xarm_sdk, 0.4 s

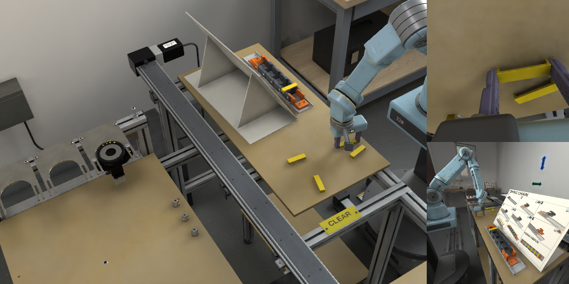R 417 -71 15, 0 1 -100, -97 24 0, 58. Base. Camera 1260 767 1272, -30 -62 -73, -86 50 -7
arm.set_servo_cartesian([417.5, -71.3, 15.4, 179.9, 0.4, -104.0])
arm.set_gripper_position(686)
base.move(0.0, 0.0, 0.0)

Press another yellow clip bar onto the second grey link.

arm.set_servo_cartesian([417.0, -75.0, 38.0, 179.9, 0.4, -103.7])
arm.set_gripper_position(576)
base.move(0.0, 0.2, 0.0)
